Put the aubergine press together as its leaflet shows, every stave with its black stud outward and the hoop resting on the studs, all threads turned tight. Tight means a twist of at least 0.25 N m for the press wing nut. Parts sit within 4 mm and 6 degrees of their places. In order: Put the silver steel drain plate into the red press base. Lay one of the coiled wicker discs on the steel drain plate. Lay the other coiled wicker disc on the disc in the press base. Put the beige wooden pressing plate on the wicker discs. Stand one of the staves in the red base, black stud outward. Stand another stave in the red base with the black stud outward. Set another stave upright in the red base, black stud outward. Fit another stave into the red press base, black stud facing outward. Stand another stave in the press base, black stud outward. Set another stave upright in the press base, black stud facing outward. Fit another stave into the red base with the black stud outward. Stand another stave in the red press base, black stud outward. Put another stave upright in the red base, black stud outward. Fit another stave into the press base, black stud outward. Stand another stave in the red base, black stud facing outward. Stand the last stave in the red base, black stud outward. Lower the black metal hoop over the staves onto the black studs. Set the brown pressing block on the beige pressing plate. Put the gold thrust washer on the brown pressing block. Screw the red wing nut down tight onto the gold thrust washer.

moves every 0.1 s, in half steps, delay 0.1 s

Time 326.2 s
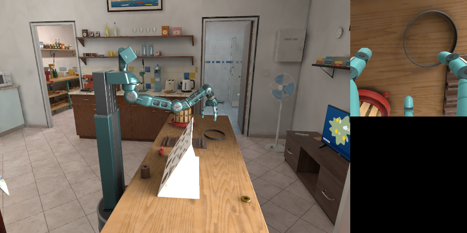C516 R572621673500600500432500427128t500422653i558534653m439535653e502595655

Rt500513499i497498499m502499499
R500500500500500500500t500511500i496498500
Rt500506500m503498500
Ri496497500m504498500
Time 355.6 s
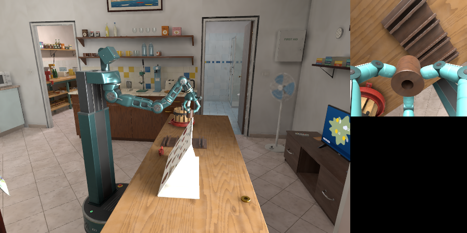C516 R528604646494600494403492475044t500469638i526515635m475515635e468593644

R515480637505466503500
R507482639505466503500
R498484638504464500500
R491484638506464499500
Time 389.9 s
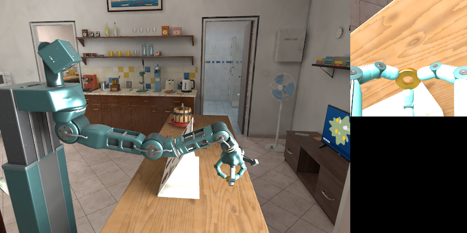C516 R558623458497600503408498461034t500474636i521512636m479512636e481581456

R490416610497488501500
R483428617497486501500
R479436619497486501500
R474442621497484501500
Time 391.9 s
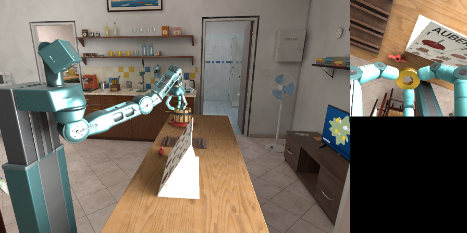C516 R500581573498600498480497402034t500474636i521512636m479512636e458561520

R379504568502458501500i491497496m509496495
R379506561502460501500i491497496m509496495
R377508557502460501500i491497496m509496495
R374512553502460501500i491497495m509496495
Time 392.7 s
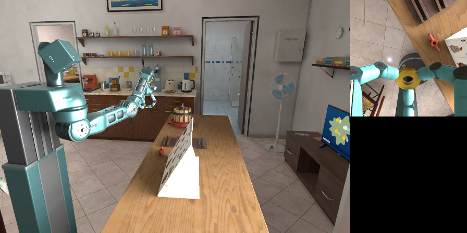C516 R445585600500600499542500409034t500474636i521512636m479512636e430572541

R428508521502480501500i491497495m509497495
R462502512502488501500i491497495m509497495
R489500503i491497495m509497495
R501500498i491497495m509497495
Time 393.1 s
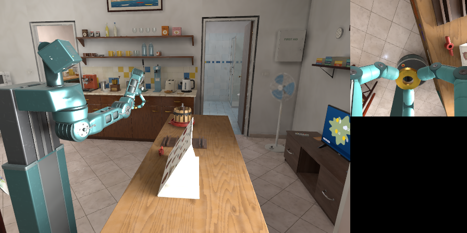C516 R432587604500600500554500416034t500474636i521512636m479512636e425573543

Ri491497495m509497495
Ri491497495m509497495
Ri491497495m509497495 B499500497
Rt500504498i491497495m509497495 B496500493
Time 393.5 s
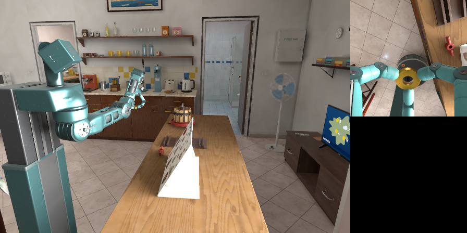C516 R432587604500600501554501416034t500474636i521512636m479512636e425574543

Ri491497495m509497495 B493500487
R498498499498500499500i491497495m509497495 B490500482
Ri491497496m509497495 B488500477
R500498500i491497496m509497495 B485500472
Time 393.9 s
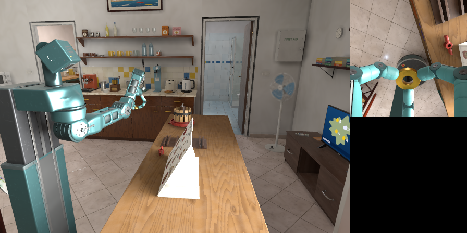C516 R435587602500600500550500414034t500473636i521512636m479512636e425573541

Ri491497496m509497495 B482501467
R501498498i491497495m509497495 B479501462
Ri491497495m509497495 B477501458
R498500499i491497495m509497495 B475501454
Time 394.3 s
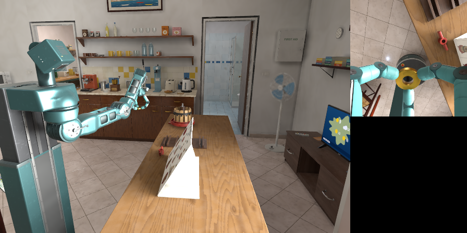C516 R441586597500600500541500409034t500473636i521512636m479512636e425573537

Ri491497495m509497495 B472501450
Ri491497495m509497495 B470501445
Ri491497495m509497495 B467502440
Ri491497495m509497495 B466502436
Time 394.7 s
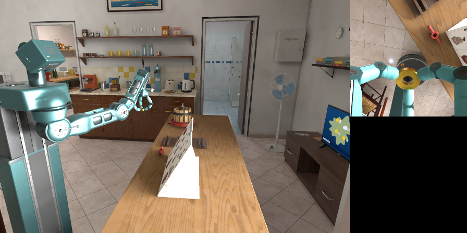C516 R449587588500600500527500404034t500473636i521512636m479512636e423573531

R501498498i491497496m509497495 B464502434
Ri491497496m509497495 B462502432
Ri491497495m509497495 B460503427
Ri491497495m509497495 B458503423
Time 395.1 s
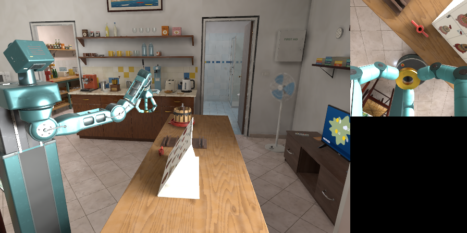C516 R457587574500600500507500400034t500473636i521512636m479512636e420573524

Ri491497495m509497495 B457503422
Ri491497495m510497495 B456503421
Ri491497495m510497495 B455504418
R500500500i491497495m510497495 B454504416
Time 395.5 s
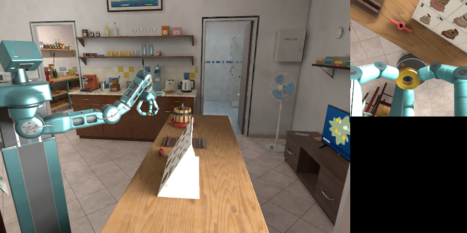C516 R461586560500600500486500401034t500473636i521512636m479512636e416573518

Ri491497495m509497495 B453504415
Ri491497495m510497495 B453504415
Ri491497495m510497495 B452504414
Ri491497496m510497495 B452504413
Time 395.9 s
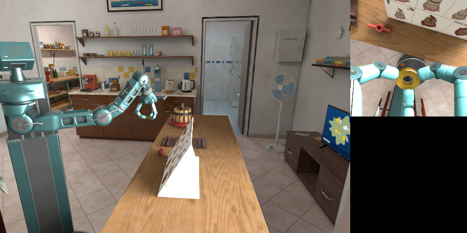C516 R463586538500600500459500409034t500473636i521512636m479512636e407573511

Ri491497496m510497495 B452505412
Ri491497495m510497495 B452505412
Ri491497495m510497495 B452505415
Ri491497495m510497495 B453504417
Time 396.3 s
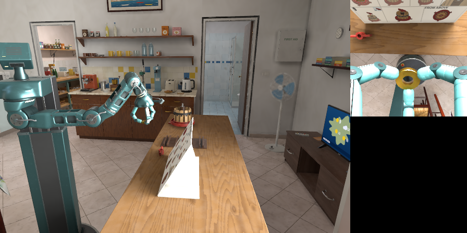C516 R459586518500600500436500423034t500473636i521512636m479512636e398573506

Ri491497495m510497495 B454504417
Ri491497495m510497495 B454504417
Ri491497495m510497495 B455505418
Ri491497495m510497495 B456504421
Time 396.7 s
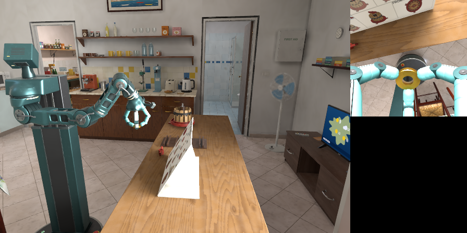C516 R452587503500600500421500439034t500473636i521512636m479512636e391573505

Ri491498496m510497495 B458504425
Ri491498496m510497495 B459504427
Ri491498495m510497495 B460504428
Ri490498495m510497495 B462504433
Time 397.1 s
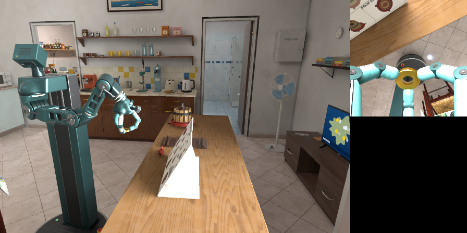C516 R439586487500600500407500462034t500473636i521512636m479512636e380573506

Ri490498495m510497495 B464503437
Ri491498496m510497495 B466503442
R502500501i491498496m510497495 B468503446
Ri490498496m510497495 B470502450
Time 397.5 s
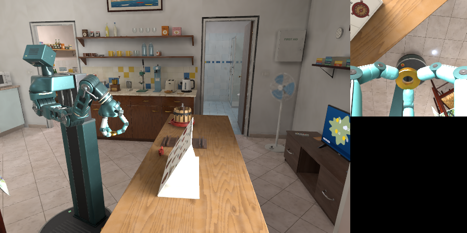C516 R428586479500600500402500479034t500473636i521512636m479512636e374573507

Ri490498495m510497495 B472502456
Ri490498495m510497495 B475502460
Ri490498495m510497495 B478502464
Ri490498495m510497495 B480501469
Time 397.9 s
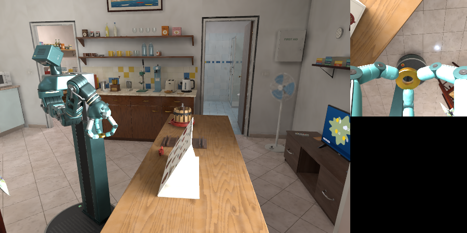C516 R417587473500600500400500496034t500473636i521512636m479512636e368573511

Ri490498495m510497495 B482501472
Ri490498495m510497495 B485501476
R502500501i490498495m510497495 B488501480
Ri490498495m510497495 B490501484
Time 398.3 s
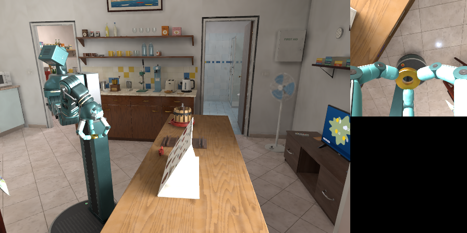C516 R411587471500600500400500505034t500473636i521512636m479512636e366573513

R500500500i490498495m510497495 B493501489
Ri490498495m510497495 B496501493
Ri490498495m510497495
Ri490498495m510497495
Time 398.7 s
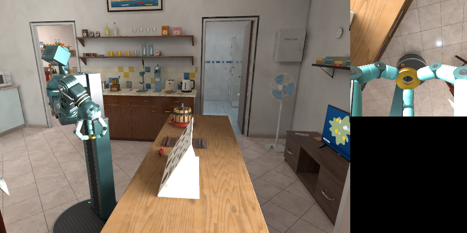C516 R410587471500600500400500508034t500473636i521512636m479512636e366573514

Ri490498495m510497495
Ri490498495m510497495
Ri490498495m510497495
Ri490498495m510497495
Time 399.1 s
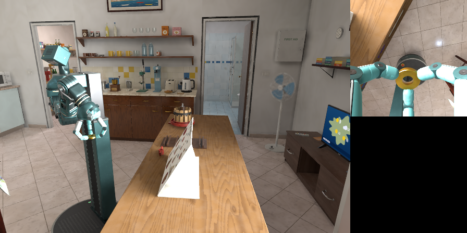C516 R409587471500600500400500508034t500473636i521512636m479512636e365573514

Ri490498495m510497495
Ri490498495m510497495
Ri490498495m510497495
Ri490498495m510497495
Ri490498495m510497495 B500500500
Ri490498495m510497495 B498500503
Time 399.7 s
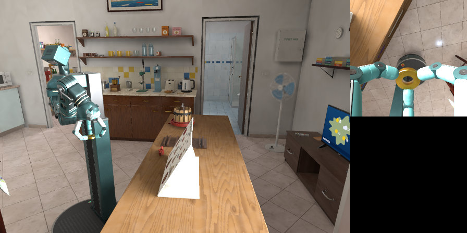C516 R409587471500600500400500508034t500473636i521512636m479512636e365573514

Ri490498495m510497495 B492500510
Ri490498495m510497495 B484500521
R504498505i490498495m510497495 B476499536
R507498507i490498495m510497495 B469498551
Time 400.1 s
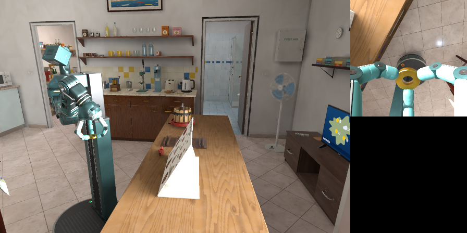C516 R414587474500600500400500507034t500473636i521512636m479512636e372573519

R507500507i490498495m510497495 B461497561
Ri490498495m510497495 B455496568
R502498504i490498495m510497495 B449495574
Ri490498496m510497495 B444494579
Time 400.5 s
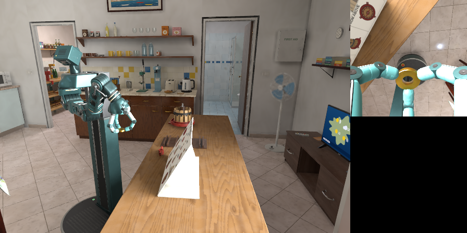C516 R440587497500600500400500493034t500473636i521512636m479512636e391573533

Ri490498496m510497495 B440494582
R501498506i490498495m510497495 B438493583
Ri490498495m510497495 B435493585
Ri490498495m510497495 B435493583
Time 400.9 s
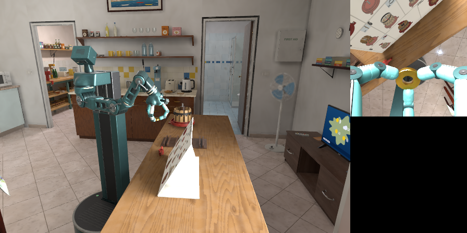C516 R482587550500600500405500467034t500473636i521512636m479512636e428573578

Ri490498495m510497495 B435493581
Ri490498495m510497495 B436493580
Ri490498495m510497495 B438493575
Ri490498495m510497495 B441494570
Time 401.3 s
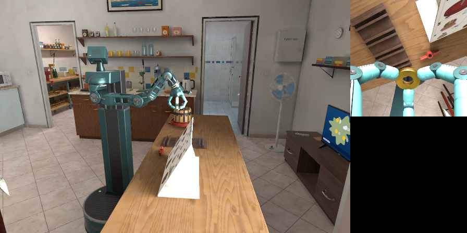C516 R505587603500600500415500448034t500473636i521512636m479512636e444573611

Ri490498495m510497495 B445495563
Ri490498495m510497495 B450495557
R496498495i490498495m510497495 B456496552
Ri490498495m510497495 B463496543
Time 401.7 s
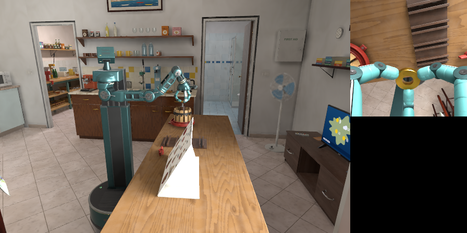C516 R516587657500600499428499431034t500473636i521512636m479512636e455573652

Ri490498495m510497495 B471497532
Ri490498495m510497495 B478497521
R499500490i490498495m510497495 B486498511
R499500490i490498495m510497495 B493498503
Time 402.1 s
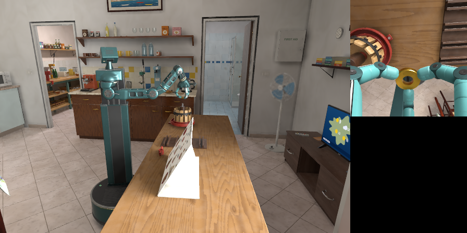C516 R517587690500600499437499422034t500473636i521512636m479512636e457573678

Ri490498495m510497495
Ri490498495m510497495
Ri490498495m510497495
R499498502i490498495m510497495
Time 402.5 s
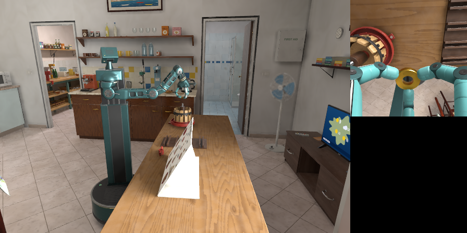C516 R517587689500600500436500423034t500473636i521512636m479512636e456573677

Ri490498495m510497495
Ri490498495m510497495
Ri490498495m510497495
Ri490498495m510497495
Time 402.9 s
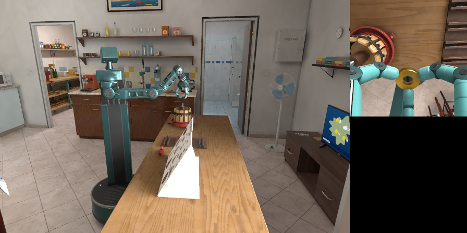C516 R517587690500600500437500422034t500473636i521512636m479512636e457573678

Ri490498495m510497495
Ri490498495m510497495
R501502510500498500500i490498495m510497495 B500500500
R506510532500492500500i490498495m510497495
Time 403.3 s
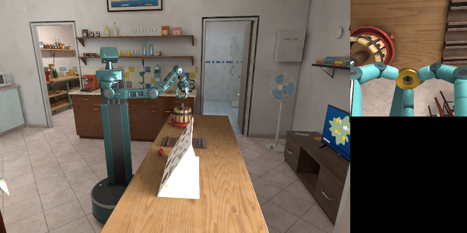C516 R517587690500600500437500422034t500473636i521512636m479512636e457573678

R509518557500484500500i490498495m510497495
R511526585500478500500i490498495m510497495
R509532605500474500500i490498495m510497495
R505538616500472500500i490498495m510497495
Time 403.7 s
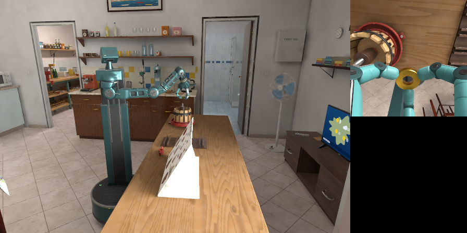C516 R519591704500600500447500415034t500473636i521512636m479512636e457573684

R497542617501472498500i490498495m510497495
R492544611501474498500i490498495m510497495
R490542595501478498500i490498495m510497495
R488536575500482500500i490498495m510497495
